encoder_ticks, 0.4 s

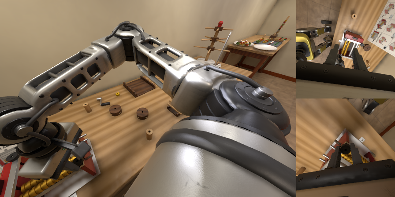R joints 101 18 -101 117 -84 78 60, 317 -11 988, 0 0 -100, -62 79 0, 26. L joints 138 47 -98 98 -53 111 136, 359 215 1267, 0 0 -100, 98 -17 0, 37. Torso joints 446. Base. Head -52 42. Camera 91 -66 1326, 45 -59 -67, -79 -61 0
3199,2249,898,3379,1095,2941,2725,26,3617,2579,932,3164,1448,3314,3597,37,446,0,0,2048,1452,2527

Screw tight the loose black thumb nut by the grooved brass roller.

3218,2246,881,3379,1106,2921,3327,0,3616,2579,931,3165,1447,3314,3598,37,446,0,0,2048,1453,2527
